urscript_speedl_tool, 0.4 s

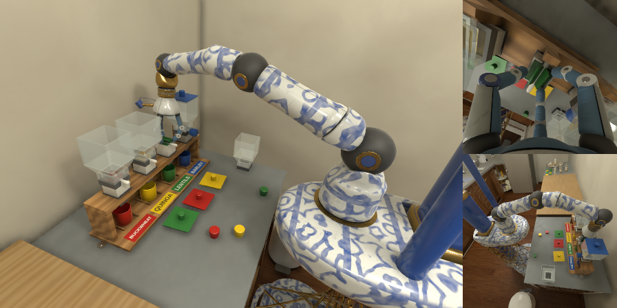R -212 408 781, -5 99 -13, 36 14 92, 45, tips 0 -31 147, 26 16 147, -25 16 147. Base. Camera 609, 4 51 86, 100 -7 0

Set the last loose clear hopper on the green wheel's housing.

speedl(in_tool([-0.054, 0.007, -0.114, -0.02, 0.02, -0.15]), a=5)
rq_move(176)
set_thumb([0.000, 0.000, 0.000])
set_index([-0.008, -0.002, 0.001])
set_middle([0.004, -0.002, 0.001])
set_base([0.000, 0.000, 0.000])
